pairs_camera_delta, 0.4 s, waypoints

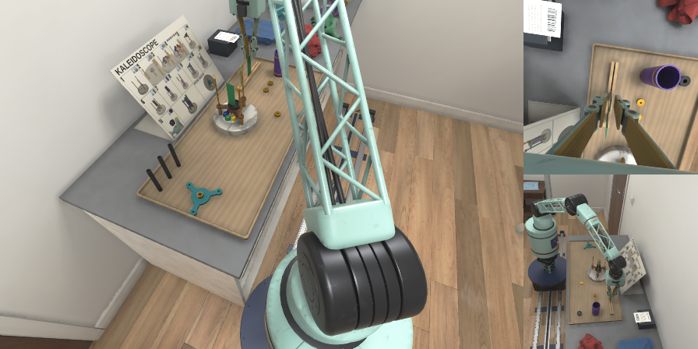R -54 -536 1103, 0 57 82, 92 31 -22, 18. Base. Camera 718, 0 -57 -82

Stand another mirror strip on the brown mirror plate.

position x=+0 y=+1 z=+1 grip=-18 | base forward=+0 left=+0 turn_left=+0.0
